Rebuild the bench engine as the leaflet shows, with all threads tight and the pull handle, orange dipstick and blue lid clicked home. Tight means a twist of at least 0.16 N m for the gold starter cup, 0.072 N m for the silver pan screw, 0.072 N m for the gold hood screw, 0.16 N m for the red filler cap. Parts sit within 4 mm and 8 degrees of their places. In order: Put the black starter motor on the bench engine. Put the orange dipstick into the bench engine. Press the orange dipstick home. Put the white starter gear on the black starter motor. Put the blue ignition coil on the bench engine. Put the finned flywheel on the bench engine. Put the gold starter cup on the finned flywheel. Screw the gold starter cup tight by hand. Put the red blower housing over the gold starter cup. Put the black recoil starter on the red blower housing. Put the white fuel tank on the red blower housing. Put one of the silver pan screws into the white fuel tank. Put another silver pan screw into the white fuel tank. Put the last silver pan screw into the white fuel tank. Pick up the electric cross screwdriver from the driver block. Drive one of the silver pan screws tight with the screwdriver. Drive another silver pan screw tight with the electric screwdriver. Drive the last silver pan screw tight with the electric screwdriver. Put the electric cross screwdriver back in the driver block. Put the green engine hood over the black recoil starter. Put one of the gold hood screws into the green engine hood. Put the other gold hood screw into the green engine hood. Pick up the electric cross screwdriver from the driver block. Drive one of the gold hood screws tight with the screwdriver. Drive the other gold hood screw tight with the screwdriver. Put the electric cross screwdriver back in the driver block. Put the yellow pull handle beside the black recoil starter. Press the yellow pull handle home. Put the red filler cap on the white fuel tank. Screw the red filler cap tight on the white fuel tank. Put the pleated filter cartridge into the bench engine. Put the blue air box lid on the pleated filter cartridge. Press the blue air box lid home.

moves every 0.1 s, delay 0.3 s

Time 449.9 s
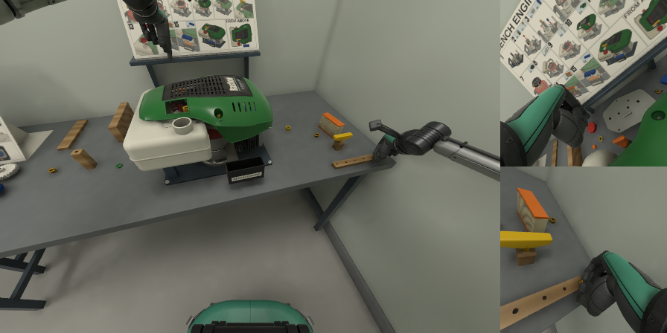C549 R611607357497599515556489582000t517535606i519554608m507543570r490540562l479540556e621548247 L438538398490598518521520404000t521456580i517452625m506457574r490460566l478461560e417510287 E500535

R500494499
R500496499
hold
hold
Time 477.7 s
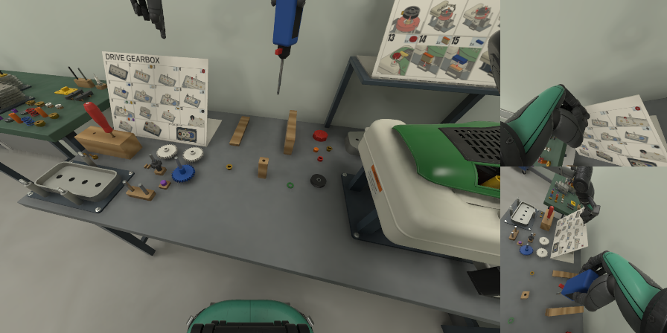C549 R516505358499600500420500560035t515521624i521571625m504571625r487571621l472566609e564509291 L438526398490598518521520404000t521456580i517452625m506457574r490460566l478461560e418506287 E500535

B485459465
B487464469
B489468473
B492474478
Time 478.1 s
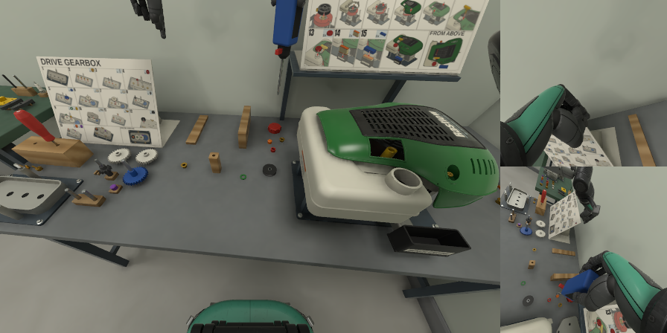C549 R516505358499600500420500560035t515521624i521571625m504571625r487571621l472566609e565509291 L438525398489598518521520404000t521456580i517452625m506457574r490460566l478461560e419506287 E500535

B494480484
B496486489
B497492494
hold
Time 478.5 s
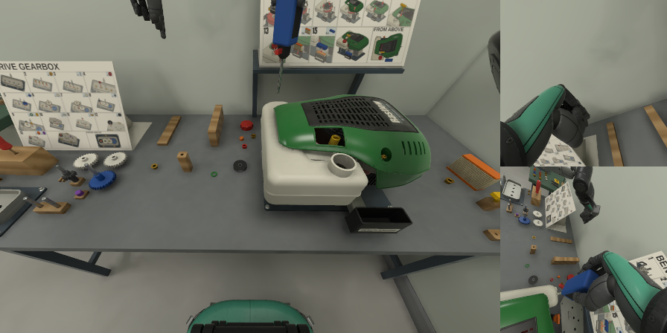C549 R516505358499600500420499560035t515521624i521571625m504571625r487571621l472566609e567509290 L438525398489598518521520404000t521456580i517452625m506457574r490460566l478461560e420506287 E500535

hold
hold
hold
hold
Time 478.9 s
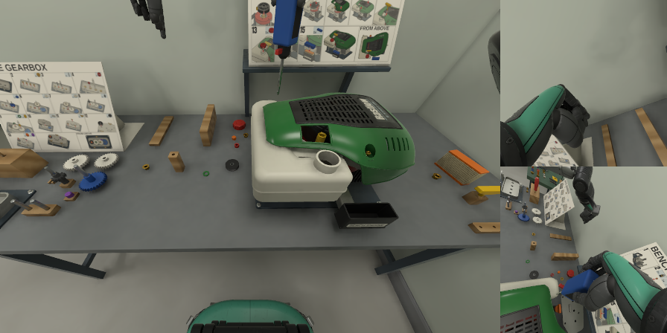C549 R516505358499600500420500560035t515521624i521571625m504571625r487571621l472566609e569509289 L438525398490598518521520404000t521456580i517452625m506457574r490460566l478461560e422506288 E500535

hold
hold
hold
R505492493500502500500
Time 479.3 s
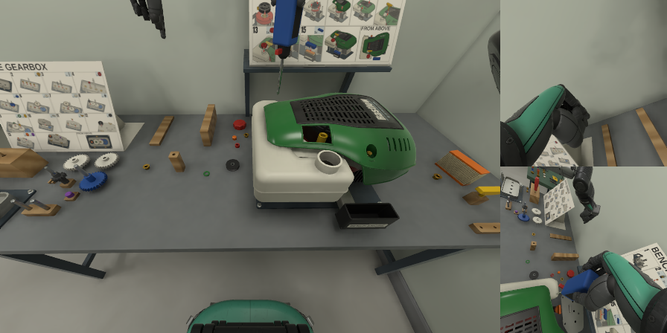C549 R516505358500600500420500560035t515521624i521571625m504571625r487571621l472566609e569509289 L438526398490598518521520404000t521456580i517452625m506457574r490460566l478461560e422506287 E500535

R511486485500504500500
R520479474500506500500
R526477465500508500500
R529479460500509500500
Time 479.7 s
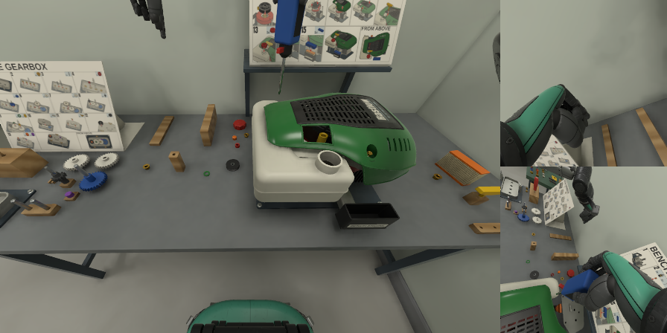C549 R517503356499600500421500561035t515521624i521571625m504571625r487571621l472566609e570509289 L438526398490598518521520404000t521456580i517452625m506457574r490460566l478461560e423506287 E500535

R529483458500509500500
R529487457500509500500e536499481
R529491456500509499500e539497475
R529494455499509499500e540493468
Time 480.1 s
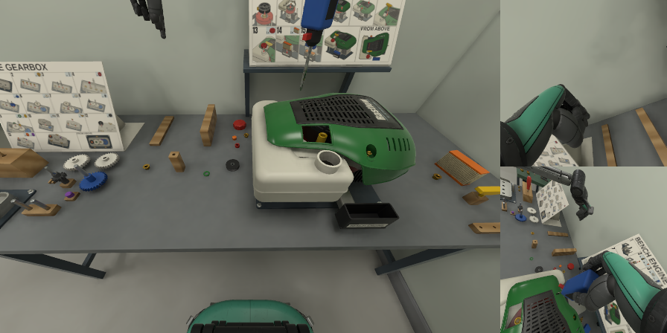C549 R528495342499600500429499570035t515521624i521571625m504571625r487571621l472566609e581509285 L438526398490598518521520404000t521456580i517452625m506457574r490460566l478461560e423506287 E500535

R528496454499509500500e536497469
R529500454499510500500e534502468
R527503456499509500500e532503466
R523513463499508500500e529509468
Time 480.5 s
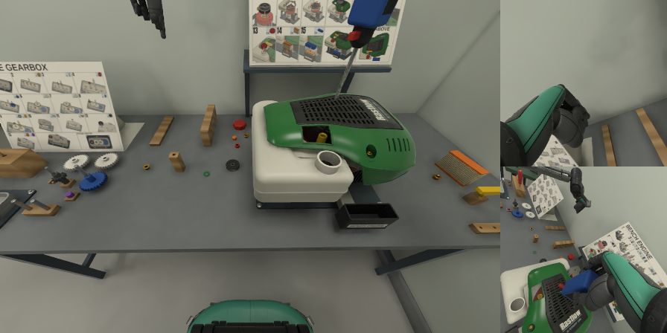C549 R540492324500600501439499579035t515521624i521571625m504571625r487571621l472566609e597508275 L438525398490598518521520404000t521456580i517452625m506457574r490460566l478461560e423506287 E500535

R518520472499507500500e524514473
R510519485
R503514495
R499507500
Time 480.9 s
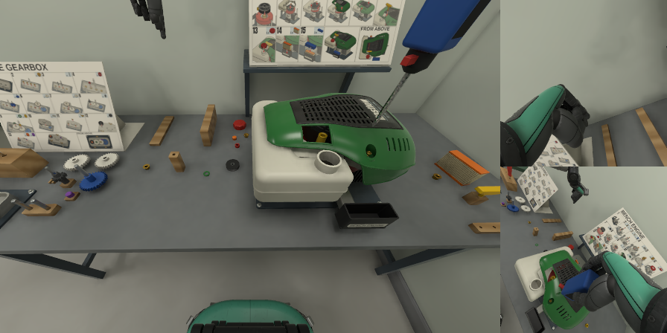C549 R550497307500600501449499586035t515521624i521571625m504571625r487571621l472566609e611511261 L438526398490598518521520404000t521456580i517452625m506457574r490460566l478461560e423506288 E500535

hold
hold
hold
hold
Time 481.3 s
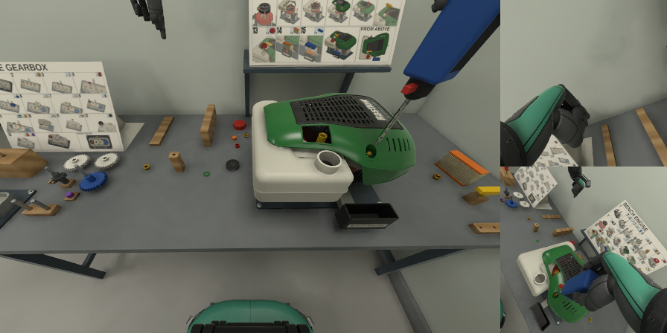C549 R552502304500600500451500587035t515521624i521571625m504571625r487571621l472566609e616515256 L438526398490598518521520404000t521456580i517452625m506457574r490460566l478461560e423506287 E500535

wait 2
R500500500
R501502500
R502504500
R501504500
R501504500
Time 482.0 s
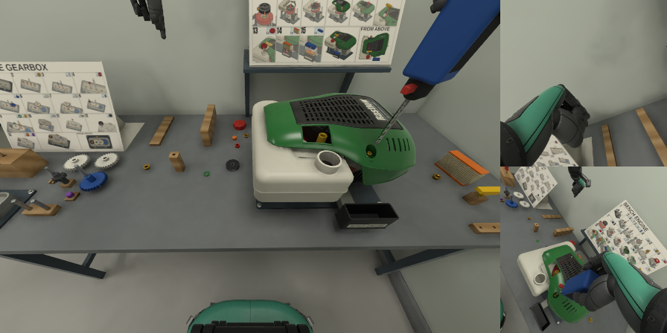C549 R552502305500600500451500587035t515521624i521571625m504571625r487571621l472566609e616515256 L438526398490598518521520404000t521456580i517452625m506457574r490460566l478461560e423506287 E500535

R501504500
R501504500
R501504500
R500503501
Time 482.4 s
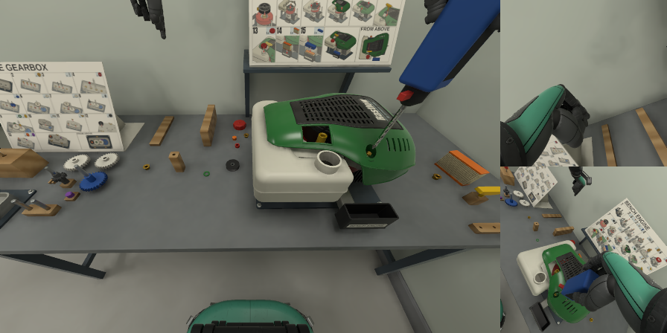C549 R552504305500600500451500587035t515521624i521571625m504571625r487571621l472566609e617516255 L438526398490598518521520404000t521456580i517452625m506457574r490460566l478461560e423506287 E500535

R500503501
R500503501
R500503500
R500503500
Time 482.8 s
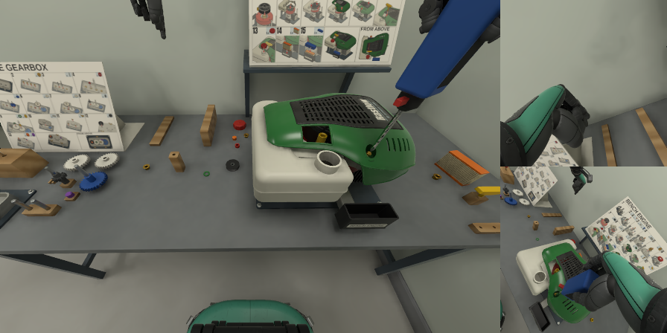C549 R553507305500600500451500587035t515521624i521571625m504571625r487571621l472566609e617518254 L438526398490598518521520404000t521456580i517452625m506457574r490460566l478461560e423506287 E500535

R500499499
R500498500
hold
hold
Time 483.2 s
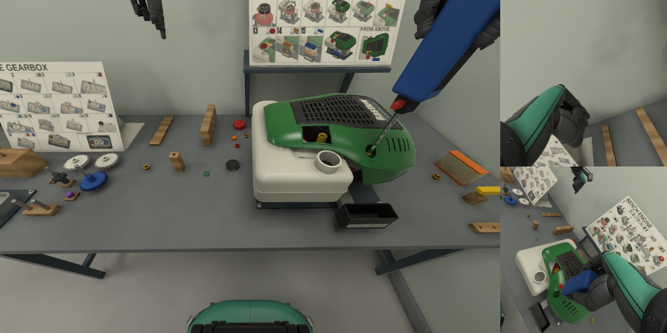C549 R553508306500600500451500587035t515521624i521571625m504571625r487571621l472566609e618518254 L438526398490598518521520404000t521456580i517452625m506457574r490460566l478461560e423506288 E500535

hold
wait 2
R500501500
R500505500
R500508499
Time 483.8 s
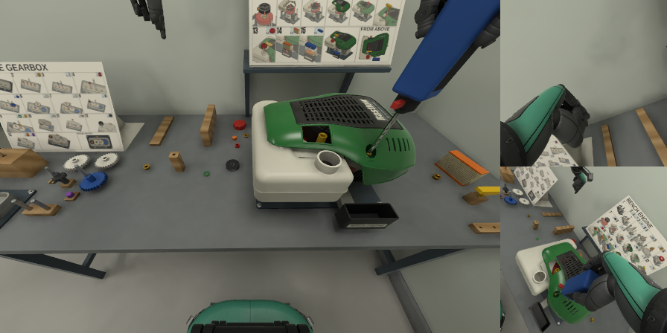C549 R553508306500600500451500587035t515521624i521571625m504571625r487571621l472566609e618518254 L438526398490598518521520404000t521456580i517452625m506457574r490460566l478461560e423506288 E500535

hold
R501507501
R501506502
R501506502499501500500
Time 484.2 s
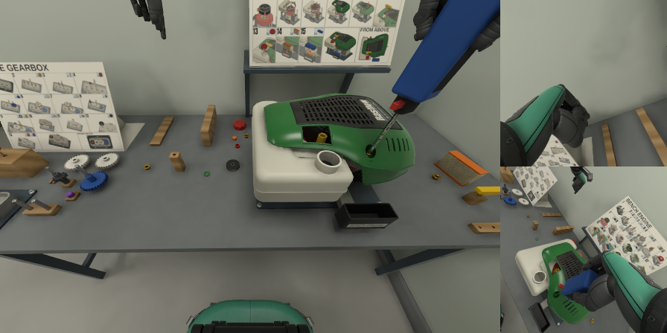C549 R553508306499600501451499587035t515521624i521571625m504571625r487571621l472566609e618519254 L438526398490598518521520404000t521456580i517452625m506457574r490460566l478461560e423506288 E500535

R500506501
R500505500
hold
hold
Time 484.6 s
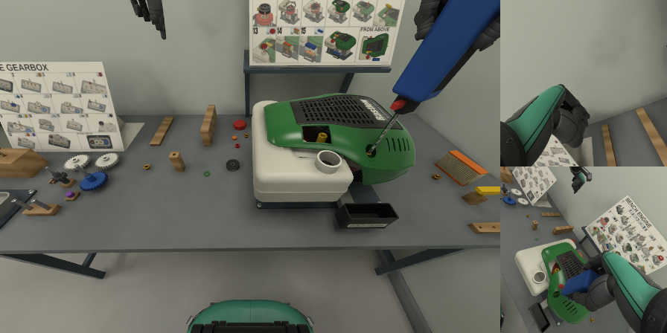C549 R553508306499600501452499587035t515521624i521571625m504571625r487571621l472566609e618519254 L438526398490598518521520404000t521456580i517452625m506457574r490460566l478461560e423507288 E500535

R500505501
hold
hold
hold
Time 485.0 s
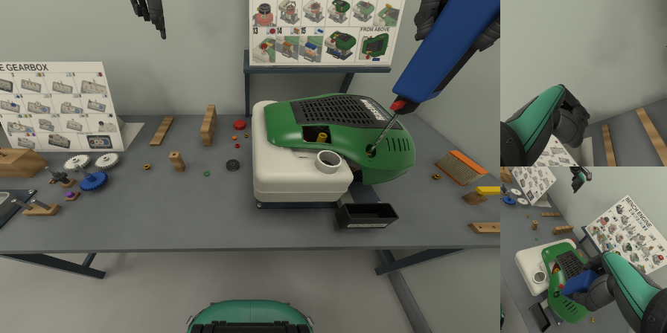C549 R553508306499600500452499588035t515521624i521571625m504571625r487571621l472566609e618519254 L438526398490598518521520404000t521456580i517452625m506457574r490460566l478461560e423506288 E500535

R500505501
hold
R500506500500501499500
hold
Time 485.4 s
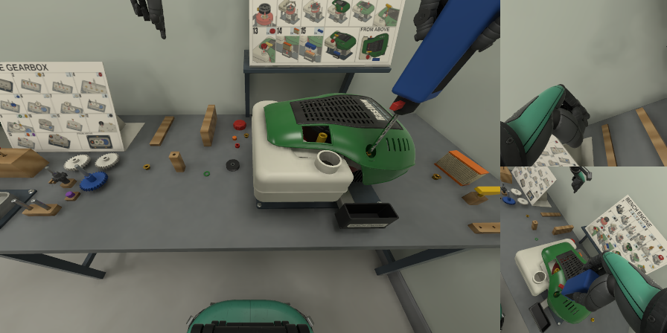C549 R553509306499600500452499588035t515521624i521571625m504571625r487571621l472566609e618519254 L438526398490598518521520404000t521456580i517452625m506457574r490460566l478461560e423506288 E500535

R500505501
hold
hold
hold
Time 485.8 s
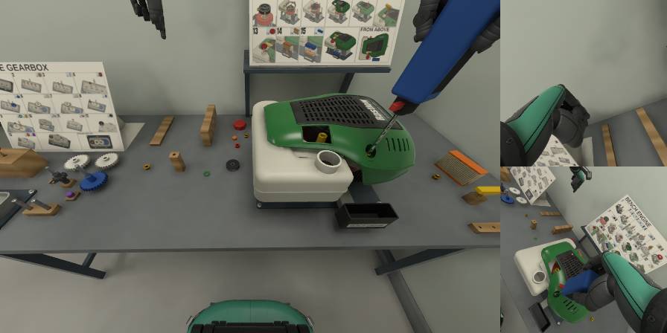C549 R553509306500600501453499588035t515521624i521571625m504571625r487571621l472566609e618519254 L438526398490598518521520404000t521456580i517452625m506457574r490460566l478461560e423506288 E500535

hold
R500506500
hold
R501505501
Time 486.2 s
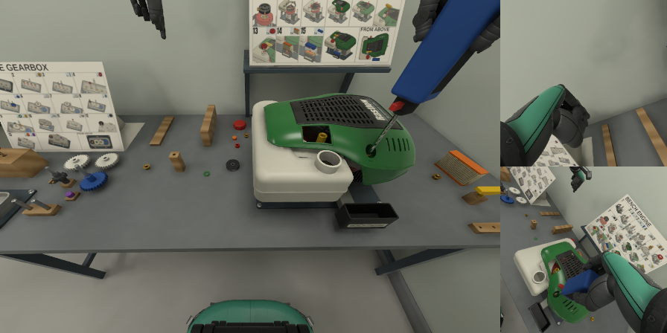C549 R553509306500600501453499588035t515521624i521571625m504571625r487571621l472566609e618519254 L438526398490598518521520404000t521456580i517452625m506457574r490460566l478461560e423506288 E500535

hold
R501505501499501500500
R500505501
hold
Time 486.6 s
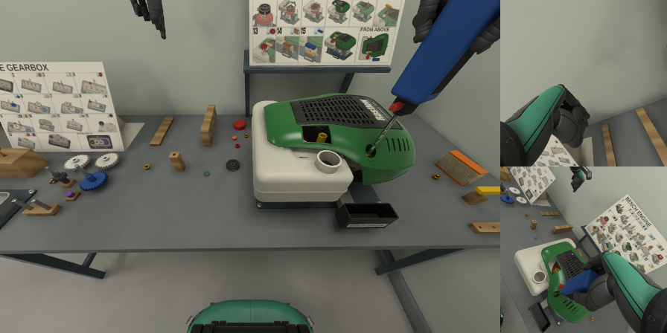C549 R553509306500600501453499588035t515521624i521571625m504571625r487571621l472566609e618519254 L438526398490598518521520404000t521456580i517452625m506457574r490460566l478461560e423506288 E500535

R500505501500500500500
hold
R501506501
hold
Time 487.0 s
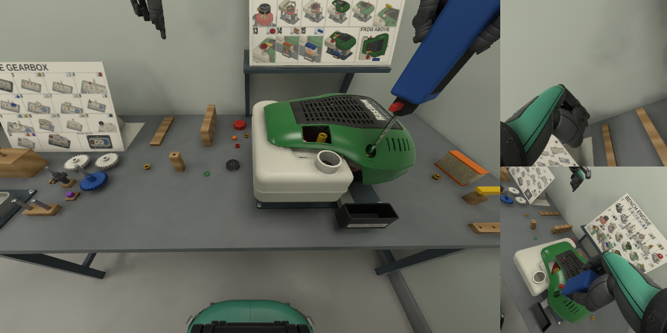C549 R553509306500600501453499588035t515521624i521571625m504571625r487571621l472566609e618519254 L438526398490598518521520404000t521456580i517452625m506457574r490460566l478461560e423506288 E500535

R500505501
hold
R500505501
R500505500500501500500
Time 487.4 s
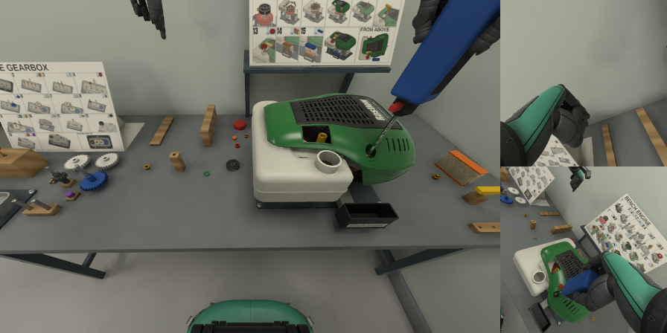C549 R553509306499600501453499589035t515521624i521571625m504571625r487571621l472566609e619519253 L438526398490598518521520404000t521456580i517452625m506457574r490460566l478461560e423506288 E500535

hold
hold
hold
hold
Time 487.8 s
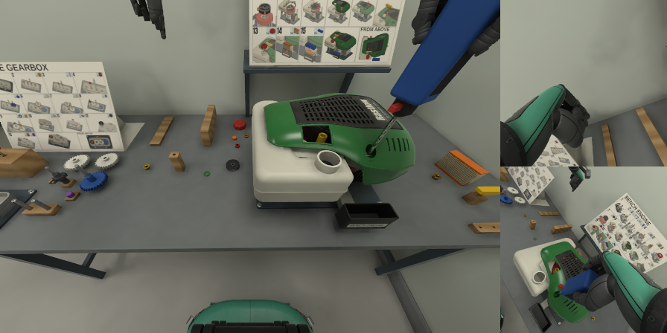C549 R553509306499600501454499589035t515521624i521571625m504571625r487571621l472566609e619519253 L438526398490598518521520404000t521456580i517452625m506457574r490460566l478461560e423506288 E500535

Rt508548479i499474491m499484495r501492498
R501499501500500500500t515550479i499478492
Rt522551479i499482493
Rt525551478r500490498
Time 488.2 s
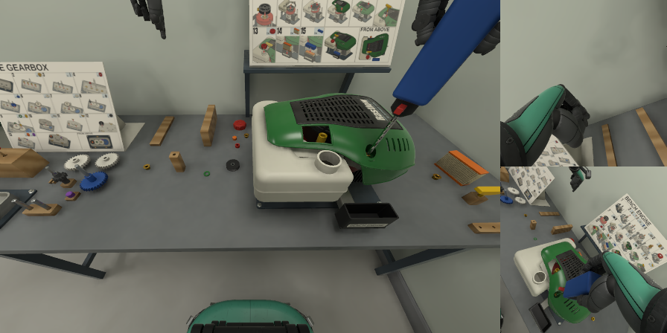C549 R553510306499600501453499588034t503519623i522566625m505571625r488575622l472566609e619519253 L438526398490598518521520404000t521456580i517452625m506457574r490460566l478461560e423506288 E500535

Rt526552478
Rt527552477
R500499500500502499500
R500497500500497499500t528552476m499484494
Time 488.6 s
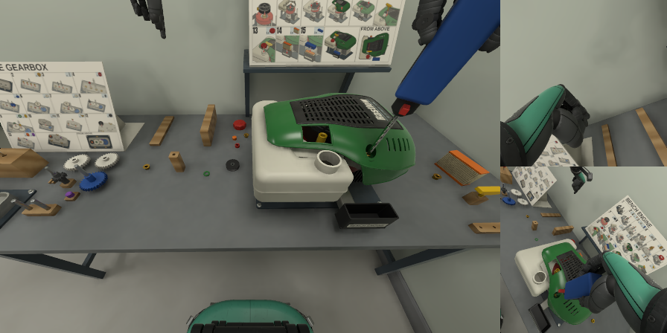C549 R553509306499600501452498588034t500519623i523564624m505571625r488576622l472566609e619519253 L438525398490598518521520404000t521456580i517452625m506457574r490460566l478461560e423506288 E500535

R500496499500491499500
R500494499500488500500
R500493498500488500500t524552476i497480492
R499492498500488500500
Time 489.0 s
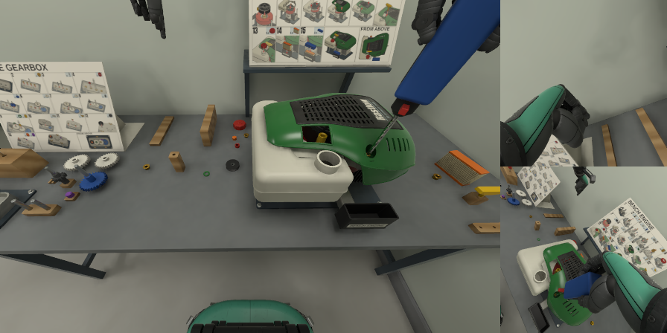C549 R553509306499600501446499584035t504518623i523565625m505571625r488575622l472566609e619520253 L438526398490598518521520404000t521456580i517452625m506457574r490460566l478461560e422506287 E500535

R499492498501488500500t520551476i497476491r500491498
R499492497501488500500t508550478r500493498
R499491497501488500500
R498487497501493500500
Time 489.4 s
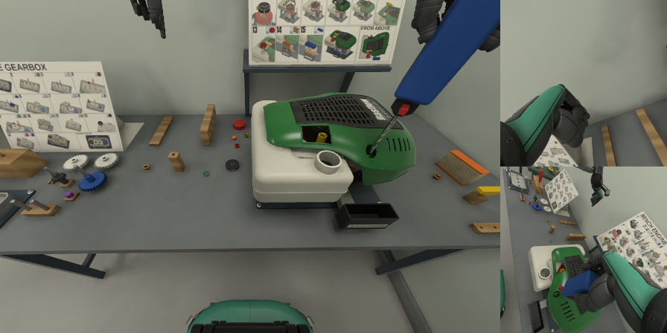C549 R553509305499600500431499573036t512519624i522568625m504571626r488573622l472566609e618521253 L438526398490598518521520404000t521456580i517452625m506457574r490460566l478461560e422506287 E500535

R499487498500498499500
R500486500
R501484501
R500489500
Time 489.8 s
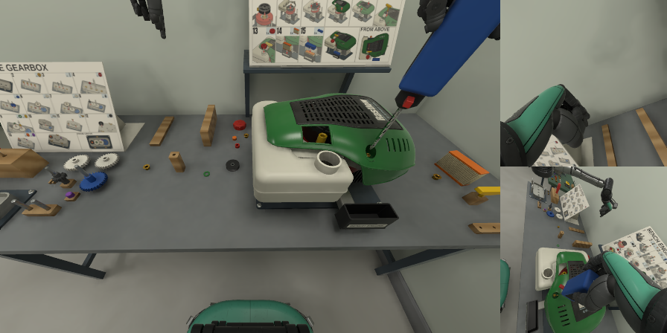C549 R553506305498600501420498560035t515520624i520570626m503571625r487571621l472566609e617521256 L438526398490598518521520404000t521456580i517452625m506457574r490460566l478461560e423506288 E500535

R499495499500501499500
hold
R500499499
hold
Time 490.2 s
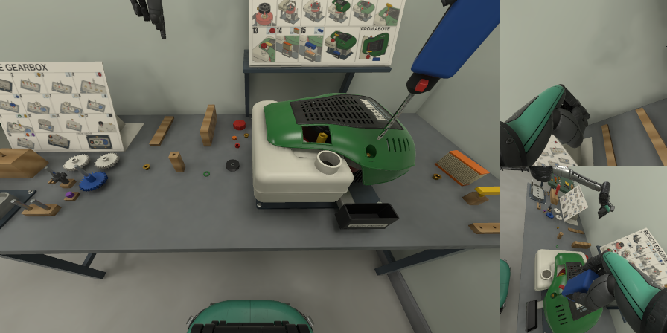C549 R553501305499600501420499560035t515520624i520570626m503571625r487571621l472566609e615518259 L438526398490598518521520404000t521456580i517452625m506457574r490460566l478461560e423506287 E500535

hold
R499493509500503500500
R498487520500508500500e490490511
R497484535500513500500e485485515
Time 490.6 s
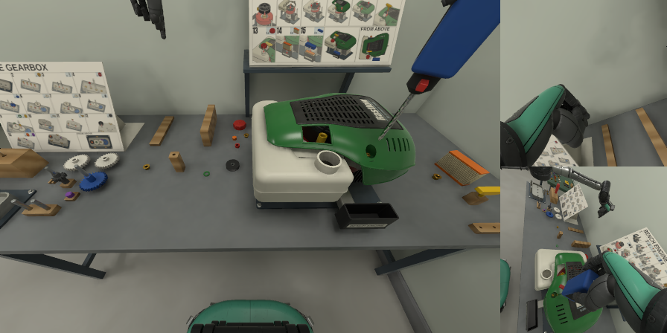C549 R553501305499600501421499561035t515520624i520570626m503571625r487571621l472566609e615518259 L438526398490598518521520404000t521456580i517452625m506457574r490460566l478461560e423506287 E500535

R497485546500517500500e480483519
R498488553500519500500e478484519
R499492555500520500500
R499495555501520499500
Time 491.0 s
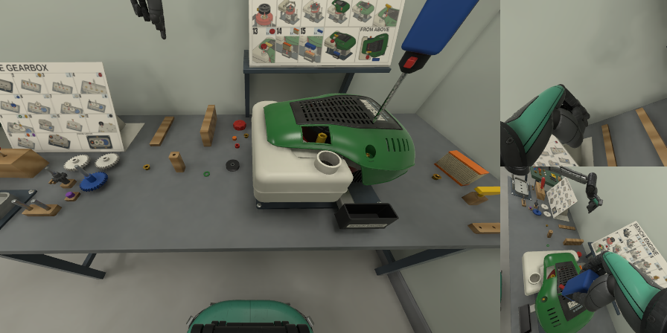C549 R553496316499600500430499571035t515520624i520570626m503571625r487571621l472566609e611514263 L438526398490598518521520404000t521456580i517452625m506457574r490460566l478461560e423506288 E500535

R499498554501519499500
R499500554501519500500
R499504553501519500500
R499512545501516499500
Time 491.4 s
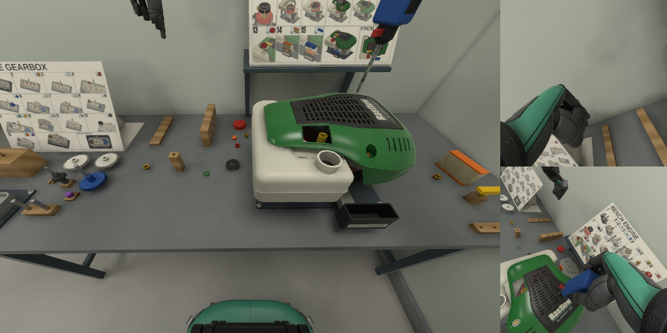C549 R552493339499600499453500588035t515520624i520570626m503571625r487571621l472566609e601507272 L438526398490598518521520404000t521456580i517452625m506457574r490460566l478461560e423506287 E500535

R499518535501512499500e486500508
R500518519501507500500
R500514506
R500508499
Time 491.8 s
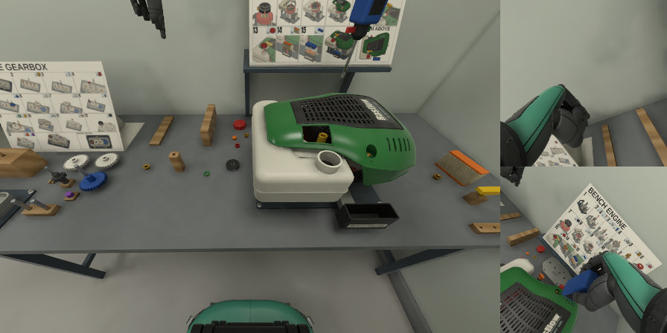C549 R552497359499600499475501597035t515520624i520570626m503571625r487571621l472566609e589504279 L438526398490598518521520404000t521456580i517452625m506457574r490460566l478461560e423506287 E500535

hold
hold
hold
hold
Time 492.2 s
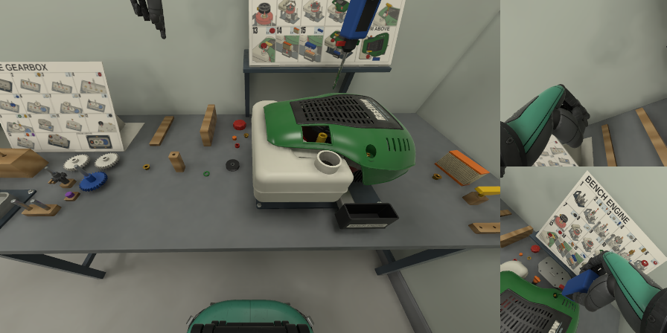C549 R552503363499600500479500598035t515520624i520570626m503571625r487571621l472566609e589506280 L438526398490598518521520404000t521456580i517452625m506457574r490460566l478461560e422506287 E500535

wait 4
R500498499
hold
hold
R500499498
R499501498
R499503498
R499504498
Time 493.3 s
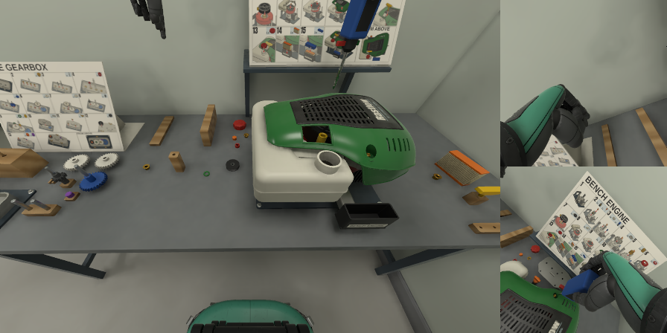C549 R552503363499600500479500598035t515520624i520570626m503571625r487571621l472566609e589506280 L438526398490598518521520404000t521456580i517452625m506457574r490460566l478461560e423506287 E500535

R499504498
R499504499
R500503499
R501503500
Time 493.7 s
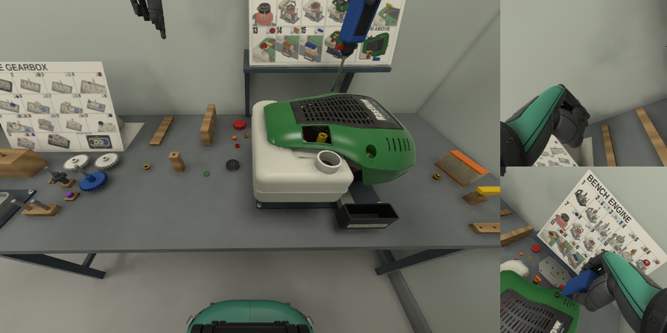C549 R552504362499600500479500598035t515520624i520570626m503571625r487571621l472566609e590507280 L438526398490598518521520404000t521456580i517452625m506457574r490460566l478461560e423506287 E500535

R501502500
R500503500
R500503500t504549477i500473490m502485495r501496500
R500503500
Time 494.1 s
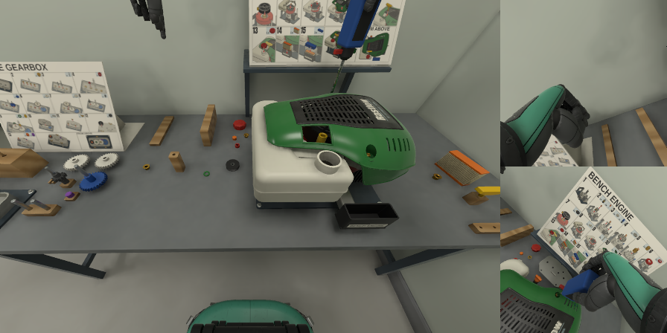C549 R552507362499600500479500598035t515520624i520570626m503571625r487571621l472566609e591509280 L438526398490598518521520404000t521456580i517452625m506457574r490460566l478461560e423506287 E500535

R501502500
R500498499r501494499
R500498500
hold
